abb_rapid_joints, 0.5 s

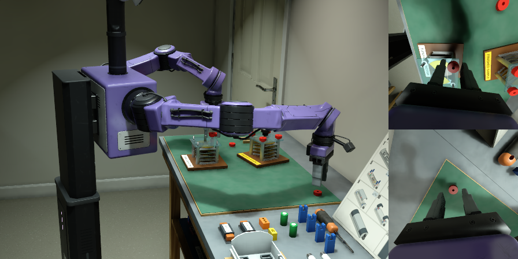R joints 104 61 67 72 -50 -99 -83, 564 -467 67, 0 0 -100, -85 -53 0, 42. L joints 105 14 82 102 -46 -100 3, 399 -43 116, 0 0 -100, 92 -40 0, 36. Torso joints 732. Base. Camera -423 -1548 673, 42 85 -30, 90 -44 2
T_ROB_R: MoveAbsJ [104.2,61.4,67.1,72.3,-50.5,-98.6,-82.8], vmax, fine, tool0;
T_ROB_R: g_MoveTo 42.0;
T_ROB_L: MoveAbsJ [105.3,13.8,82.0,102.1,-45.6,-99.7,3.3], vmax, fine, tool0;
T_ROB_L: g_MoveTo 36.2;
Set_torso [731.7];
Set_base [0.0,0.0,0.0];

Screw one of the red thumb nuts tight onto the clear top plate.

T_ROB_L: MoveAbsJ [119.7,10.2,69.1,101.9,-38.5,-84.6,63.7], vmax, fine, tool0;
